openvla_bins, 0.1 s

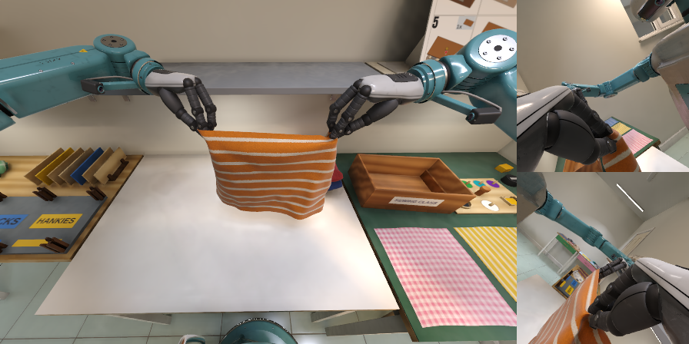R 153 -78 336, -53 61 59, -84 -35 -41, 0, tips 13 41 125, 22 51 126, 4 47 123. L -107 -82 339, 45 85 28, -83 28 48, 0, tips 15 -43 124, 22 -51 126, 5 -48 125. Base. Head 0 46. Camera 1337, 0 -70 -72

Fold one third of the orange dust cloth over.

128 128 128 128 128 128 1 128 128 128 128 128 128 128 128 128 128 128 128 128 128 128 0 128 128 128 128 128 128 128 128 128 128 128 128 128 128
